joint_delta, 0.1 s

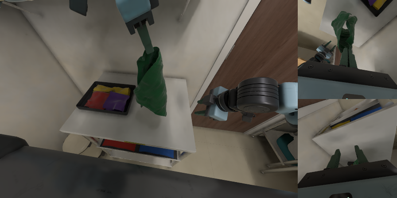R joints 132 54 -114 130 70 -57 4, 466 -176 154, 42 25 -87, -90 24 -36, 45. L joints 139 29 -76 103 106 -91 9, 452 53 406, 28 -27 -92, 92 36 17, 2. Torso joints 432. Base. Head 8 50. Camera 176 11 518, 64 9 -76, 15 -99 0

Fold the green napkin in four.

L500500500500500500499499 B500500500
